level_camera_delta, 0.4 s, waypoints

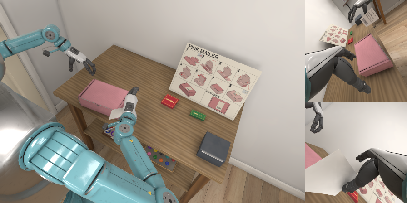R -39 672 560, 12 71 70, 12 -71 70, 96, tips 16 -7 123, 21 104 125, 4 106 126. L -320 675 751, 0 100 0, -99 0 12, 96, tips 15 12 123, 21 -104 125, 4 -106 125. Base. Camera 841, 6 76 64, 100 -8 0

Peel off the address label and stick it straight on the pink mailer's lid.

R500500500500500500500t501500500i500502499m500499500 L500499500t500500500i500498500m500501500 B500500500
